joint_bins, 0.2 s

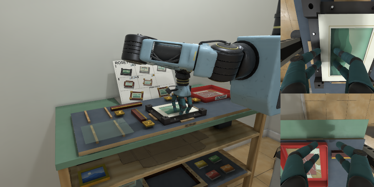R joints 117 71 -122 104 -83 81 30, 454 -360 109, 0 0 -100, -100 0 0, 44, tips 19 -30 131, 19 30 131, -19 30 131, -19 -30 131. L joints 103 49 -116 127 87 -72 -104, 364 149 56, 0 0 -100, 100 -1 0, 30, tips 19 23 132, 19 -23 131, -19 -23 131, -19 23 131. Torso joints 687. Base. Camera -311 668 416, 87 -38 -31, -41 -91 -2

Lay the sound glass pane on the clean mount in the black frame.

128 126 129 131 128 127 133 99 128 128 128 128 128 128 128 128 128 128 128 128 131 130 130 129 132 125 127 71 128 128 128 128 128 128 128 128 128 128 128 128 128 128 128 128
